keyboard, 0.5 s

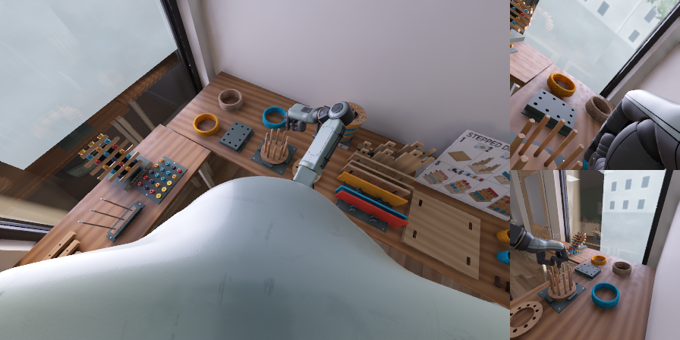R 163 685 557, -18 97 16, -74 -24 63, 0, tips 27 53 97, 23 58 149, 7 52 90, -14 49 80. Base. Head 5 64. Camera 1712, 0 90 44, 100 0 0

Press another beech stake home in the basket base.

> a5 r7 w12
